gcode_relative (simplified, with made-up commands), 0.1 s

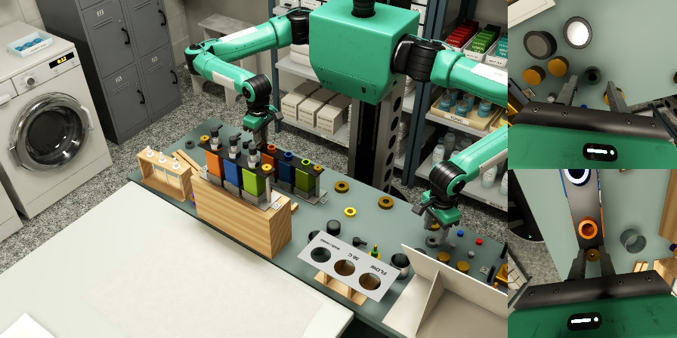R 533 -78 133, 1 1 -100, 100 3 1, 23. L 498 522 48, 1 0 -100, -50 -87 0, 52. Base. Camera 1535 810 1162, -56 -52 -65, -64 77 -7

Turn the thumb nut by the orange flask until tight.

T1 G91 G1 X0.0 Y0.0 Z0.0 A0.0 B0.2 C-11.2 S17.4
